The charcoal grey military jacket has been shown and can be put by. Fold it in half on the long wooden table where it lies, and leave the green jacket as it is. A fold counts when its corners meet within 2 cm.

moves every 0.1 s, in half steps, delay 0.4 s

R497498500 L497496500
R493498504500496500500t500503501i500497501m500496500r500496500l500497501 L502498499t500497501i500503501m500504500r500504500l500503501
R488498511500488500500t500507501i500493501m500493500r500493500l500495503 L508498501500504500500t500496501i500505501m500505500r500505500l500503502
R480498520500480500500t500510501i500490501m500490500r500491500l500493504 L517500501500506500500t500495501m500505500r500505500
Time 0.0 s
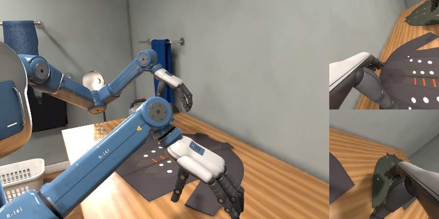C516 R521607394501600500595499468136t521485675i530648677m506649678r482650673l460647646e406587340 L505586552500600500406500533136t521515675i530352677m506351678r482350673l460353646e394587600

R475496530502474499500t500510500i500490500m500490500r500490500 L525500502499508498500t500496501i500505500m500505500r500505500
R472498538502468499500t500510500i500491500m500490500r500490500l501494503 L530500503500508497500t500495501i500502500m500501500r500504500l500502501
R467500542503462500500t500510500i500491500m500490500r500490500l501494503 L532502504502510499500t500483503i500508502m500504501l500503502
R463502543501460502500t500506500i500496500m500495500r500495500l500492503 L534504502499510498500t500499500i500501500m500501500l501500500
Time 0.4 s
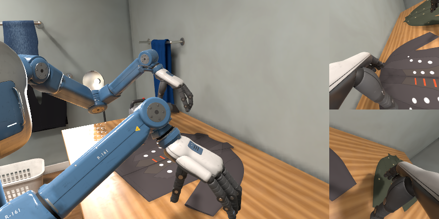C516 R519608395500600500596500473131t521490677i530642678m506643678r482644673l460643648e406588340 L507586552500600500406500535135t522512676i530356678m506355678r482354673l460356647e394587600

R463500543503460500500t500505500i500496500m500495500r500495500l500497501 L534506502499510498500t500492501i500505501m500504500l500502501
R463500546503460500500t500504500i500496500m500496500r500496500l500499500 L532508504500510497500t500507498i500496499m500500499
R464500544503460500500t500503500l500498501 L532510504500510497500t500498500i500501500m500502500
R464502544503460500500t500510500i500497500m500498500l500497502 L531510502500510497500t500507498i500497499m500499500
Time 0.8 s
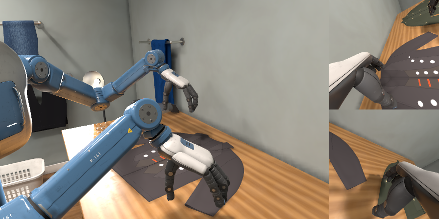C516 R513608404501600500600499498105t521503677i530629678m506630678r482631673l461634652e403589337 L514587553500600500409499541117t522500679i530363679m506359678r482359673l460358649e399583600

R464502544503462500500t500501500i500500499 L531512502499510496500m500499500
R463504546503462500500t500498500e500496497 L530512503497510497500
R463504546503460500500i500501500e503496500 L530514503499510498500
R463504546501460502500 L528514502500510497500
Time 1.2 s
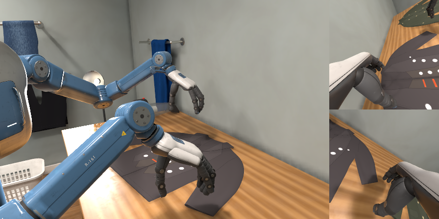C516 R506608414501600500596499527097t521508677i530625678m506626678r482627673l461631654e401591335 L521590554499600500412499548119t521502678i530362679m506361678r482359673l460360649e403580600

R463504546504460502500 L525516502500510497500
R463504546504460502500 L525516502500510497500
R463506546503460500500 L525518502500510497500
R464506547501462502500 L525518502500510497500
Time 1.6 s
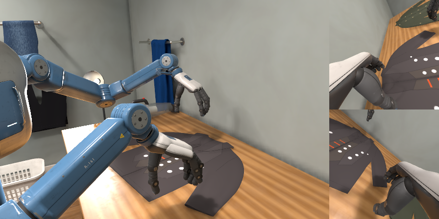C516 R499610423502600500585499553096t521508677i530626678m506625678r482626673l461627655e400590334 L528593554500600499416500555126t521507676i530360678m506360678r482359673l460360649e408578599

R464506547501462502500 L524518503499508498500
R463506546501460502500 L523520502499508498500
R461506547503460500500 L523520502500510497500
R461508547503460500500 L521520500500510497500
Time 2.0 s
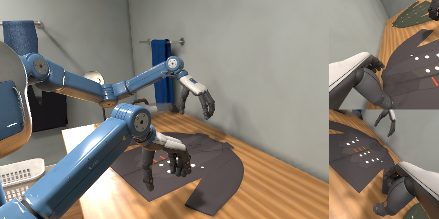C516 R491612433501600501566498576096t521508677i530626678m506625678r482626673l461627655e400591335 L534598555500600500421501561126t521507676i530360678m506360678r482359673l460360649e412578597

R461510547501460502500 L521520500500510497500
R464510547501460502500 L520522501500510497500
R463508549501462502500 L521522503499510498500
R463510546501462502500 L520522501499510498500
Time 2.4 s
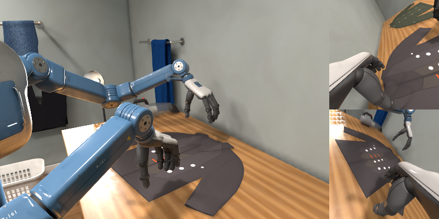C516 R484613444501600501541498591096t521508677i530626678m506625678r482626673l461627655e403590339 L540603556500600499426501567126t521507676i530360678m506360678r482359673l460360649e417578593

R463510549501460502500 L518522500502510499500
R461512547501460502500 L517522501502510499500
R463510549501462502500 L517522501500510497500
R463512546500462500500 L517524501500508497500
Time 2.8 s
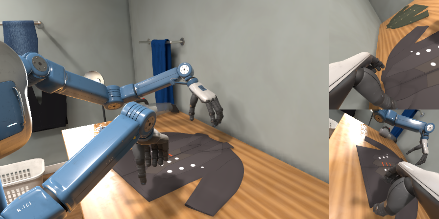C516 R477616454501600502513498599096t521508677i530626678m506625678r482626673l461627655e406590345 L545608557501600498431502572126t521507676i530360678m506360678r482359673l460360649e422579590

R463512549500460500500 L516526500
R461514550501460502500 L514532501500504500500
R458516552501462502500e530474546 L514536501
R457524554500466500500e536456532 L514540501502504499500
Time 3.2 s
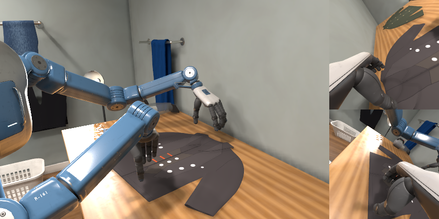C516 R469619464500600502484498599096t521508677i530626678m506625678r482626673l461627655e410590353 L549614557501600498437502577126t521507676i530360678m506360678r482359673l460360649e426580586

R461528550500470500500e536450529 L513540499502504499500
R467528542501476502500e529456527 L508534501
R474522531503482500500e524462521 L504524499500502497500
R483514517503490500500e515478514 L502512499
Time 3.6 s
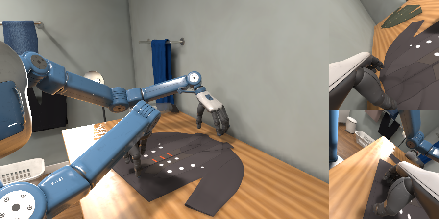C516 R461623475499600502456498590096t521508677i530626678m506625678r482626673l461627655e414588363 L553622557500600498439502579126t521507676i530360678m506360678r482359673l460360649e430581581

Re508492509
hold
hold
R497498500500500500500
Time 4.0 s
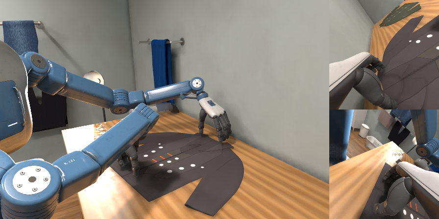C516 R455629483499600501441498581096t521508677i530626678m506625678r482626673l461627655e420578367 L556629558501600498441502581126t521507676i530360678m506360678r482359673l460360649e432582578

R497498500
hold
L496494498
hold
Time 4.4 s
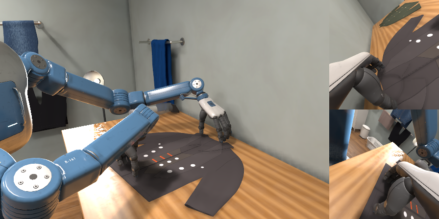C516 R455629484499600502441498581096t521508677i530626678m506625678r482626673l461627655e421577367 L556629558502600498441502581126t521507676i530360678m506360678r482359673l460360649e432583578

L496494498
hold
hold
R497506500 L499504498
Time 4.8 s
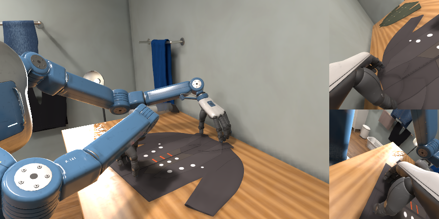C516 R455629484499600502441498581096t521508677i530626678m506625678r482626673l461627655e421577367 L556629558502600498441502581126t521507676i530360678m506360678r482359673l460360649e432583578

R494522502500502500500 L502522496500502500500
R493536504500504500500 L503534495500504500500
R494536502 L502536496
R497528500 L499526498
R497520500 L496520498
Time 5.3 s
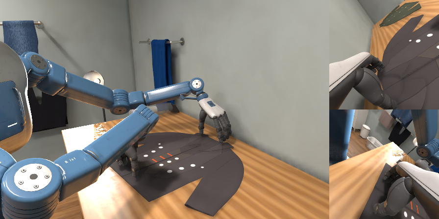C516 R454630484499600502441498581096t521508677i530626678m506625678r482626673l461627655e421577367 L556630558502600498441502581126t521507676i530360678m506360678r482359673l460360649e432583578

L497520500t499499501
R500514497 L497516500
hold
R499512498m500501500
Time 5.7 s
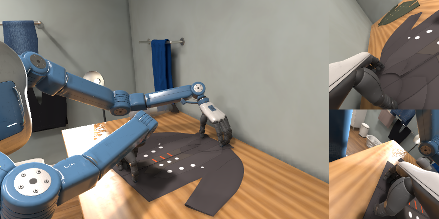C516 R454636485499600501442499582097t521507676i530625678m506625678r482626673l461627655e420580368 L556635557502600498442502582126t522508676i530360678m506360678r482359673l460360649e433584575

Lt499499500m499499501
R500510497
L496514501i500499500
Ri500499500
R499510498 Lm499499501
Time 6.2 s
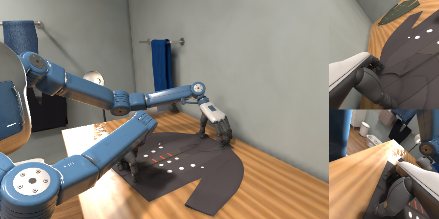C516 R454636485500600501442499582097t521507676i530625678m506625678r482626673l461627655e420580369 L556635557501600499442502582126t522508677i530360678m506360677r482359673l460360649e434584575

Rm500501501
hold
Rt500503500i500497500m500499500r500498500l499500500 L497516500t499498500i500501500m499501500r500502500l500499499
R499514498500500500500t500506500i500494500m500495500r500495500l500497500 L497518500500500500500t499496500i500504500m500504500r500505500l501501501
R499516498499500498500r500495500l500497500 L497520500501500502500t499495500i500504500r500505500l500499500
Rt500507500i500494500m500495500r500495500l500500499 Lt499494500i500504500m500505500r500505500l500497499
R499514496i500494500m500495500r500495500 L497518500t499492500i500505500m500506500r500505500l500499500
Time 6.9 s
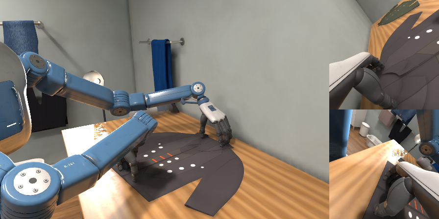C516 R454636485500600501442499582096t522507676i530625678m506625678r482626673l461627655e420580369 L556635557502600499442502582126t522507677i530359678m506360678r482359673l460360649e434584575

R499512496t500502500r500495500 L497516500t499491501i500505500r500505500l500503502
Ri500494500m500495500r500495500l498509497 Lt499496501i500506500m499506501r500505500
Rr500495500 Li500506500m499507501r500505500l500504502
Ri500494501m500496501r500495500 Li500506500r500505500l501500500
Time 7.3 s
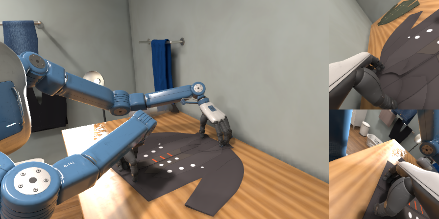C516 R454636485501600501442500582092t522508676i530621678m506622677r482621673l462619657e420580369 L557635557502600499442502582124t522508676i530363678m506361677r482365672l460358649e434584575

Rm500496501r500495500 Li500507501r500505500l500501500
R500514494i500495500m500495500r500495500 Li500507501m500506501r500505500l500503501
R500514494498500501500m500495500r500495500 Li500506500m500506501r500505500l500505502
Ri500495500m500495500r500495500 Lm500506501r500505500l500504502
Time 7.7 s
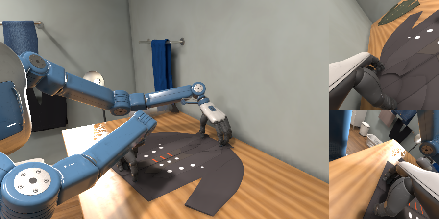C516 R454636485500600501442500582089t521508676i530618678m506619677r482614673l462622656e420580369 L557635557501600499442502582119t522507676i530368678m506364677r482371672l460362651e434584575

Ri500495500m500495500r500495500 Li500505500r500505500l499505501
R500512494500500500500i500495500r500495500 Li500506500m500505500r500505500l499505501
Ri500495500m500495500r500495500 L494518502498500501500i500506500m500505500r500505500l500506500
R500514494i500495500m500495500r500495500 Lm500506501r500505500l500505500
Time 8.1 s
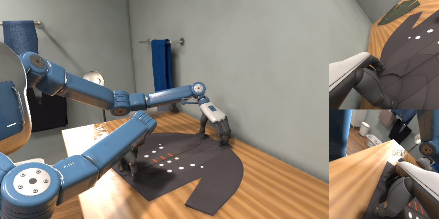C516 R454636485500600501442499582086t521508676i530615678m506616678r483608673l462622656e420580369 L557635557502600499442502582116t522507676i530373678m506367677r483378672l461369654e434584575

Ri500495500m500495500r500495500 Li500506501m500506501r500505500l500505500
R499514496501500502500i500495500m500495500r500495500 L496516501i500506501r500505500l500505500
Ri500495500m500495500r500495500 Li500505500r500505500l500505500
R500514494i500495500m500495500r500495500 Lm500505500r500505500l500505500
